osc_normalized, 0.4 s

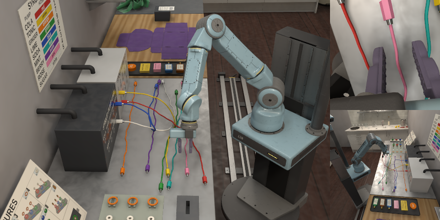R 517 -54 76, 30 30 -90, 71 -70 0, 30. Base. Camera 1356 788 1128, -53 -62 -58, -74 67 -3

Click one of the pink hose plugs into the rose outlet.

[0.000, 0.078, -0.107, -0.001, 0.000, 0.040, 0.15, 0.000, 0.000, 0.000]
